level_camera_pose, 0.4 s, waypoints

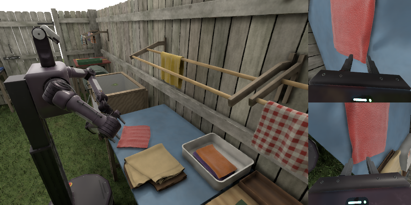R -280 755 934, 61 79 1, 79 -61 0, 39. L -276 755 1132, 61 79 0, -79 61 0, 39. Base. Camera 811, 0 44 90, 100 1 0
R430689483561579501579439500039 L431689533561579500421561500039 B500500500

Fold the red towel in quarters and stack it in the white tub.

R430688484559581501581441500044 L430688533560580500420560499044
